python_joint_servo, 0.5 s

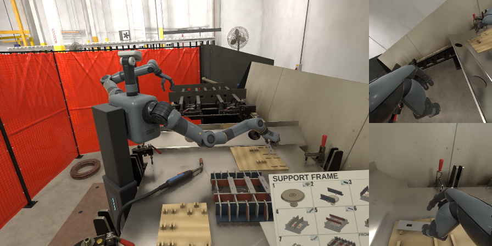R joints 36 30 6 55 3 -56 77, 731 -534 99, 46 20 -86, 32 -94 -5, 20, tips 16 21 123, 26 71 125, 6 44 75, -13 40 67. L joints 74 101 -45 126 103 -69 28, 516 241 424, 0 -1 -100, -92 39 0, 45, tips 17 -16 123, 26 -78 125, 6 -77 125, -15 -78 121. Torso joints 807. Base. Camera -541 -1021 714, 65 68 -34, 70 -71 -5
right.servo_j([0.633, 0.522, 0.102, 0.956, 0.051, -0.982, 1.336])
right.gripper.move(0.020)
right.move_thumb(0.016, 0.021, 0.123)
right.move_index(0.026, 0.071, 0.125)
right.move_middle(0.006, 0.044, 0.075)
right.move_ring(-0.013, 0.040, 0.067)
left.servo_j([1.296, 1.759, -0.780, 2.195, 1.792, -1.199, 0.489])
left.gripper.move(0.045)
left.move_thumb(0.017, -0.016, 0.123)
left.move_index(0.026, -0.078, 0.125)
left.move_middle(0.006, -0.077, 0.125)
left.move_ring(-0.015, -0.078, 0.121)
torso.move(0.807)
base.move(0.000, 0.000, 0.000)

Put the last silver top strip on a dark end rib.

right.servo_j([0.639, 0.511, 0.089, 0.899, 0.033, -0.927, 1.353])
right.gripper.move(0.021)
right.move_index(0.025, 0.072, 0.125)
right.move_middle(0.006, 0.044, 0.074)
right.move_ring(-0.013, 0.040, 0.066)
left.servo_j([1.297, 1.758, -0.780, 2.194, 1.793, -1.200, 0.489])
left.move_index(0.027, -0.078, 0.125)
left.move_ring(-0.015, -0.078, 0.120)
